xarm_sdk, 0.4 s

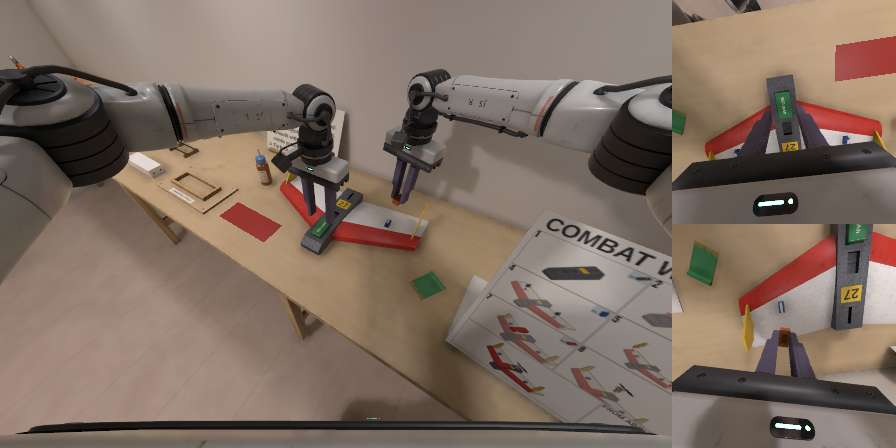R 609 -174 98, 0 -1 -100, 75 66 -1, 19. L 545 39 92, 0 0 -100, 53 85 0, 46. Base. Head 0 49. Camera 149 0 505, 66 0 -75, 0 -100 0
right.set_servo_cartesian([609.0, -173.7, 97.8, -179.6, 0.1, 131.3])
right.set_gripper_position(124)
left.set_servo_cartesian([545.4, 38.7, 91.7, -179.7, 0.0, 147.7])
left.set_gripper_position(305)
base.move(0.0, 0.0, 0.0)
head.move(0.0, 48.7)

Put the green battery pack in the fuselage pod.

right.set_servo_cartesian([609.5, -173.8, 97.2, -179.7, -0.1, 130.9])
right.set_gripper_position(0)
left.set_servo_cartesian([545.2, 37.7, 97.6, -179.7, -0.1, 147.7])
head.move(-0.1, 48.6)
